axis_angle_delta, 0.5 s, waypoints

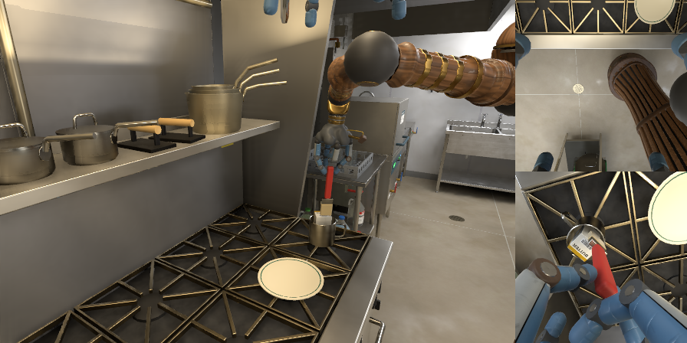R 399 -633 1282, 2 -8 -100, 97 -24 4, 20, tips 0 -20 179, -25 0 125, 0 20 181, -80 0 179. L 669 -121 1731, 0 0 -100, 0 -100 0, 195, tips 0 110 179, 110 0 179, 0 -110 179, -110 0 179. Camera 917 374 1629, -22 -93 -31, -97 23 0

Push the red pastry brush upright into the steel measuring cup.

right position: -0.9 -2.7 -5.0; rotation: -0.26 -0.96 0.04 2.1; gripper: 0.6; thumb: 0.0 0.4 -0.2; index: 0.0 0.0 0.0; middle: 0.0 -0.6 -0.2; ring: 0.0 0.0 0.0
left position: 0.0 -0.1 0.0; rotation: -0.64 -0.76 -0.09 0.1
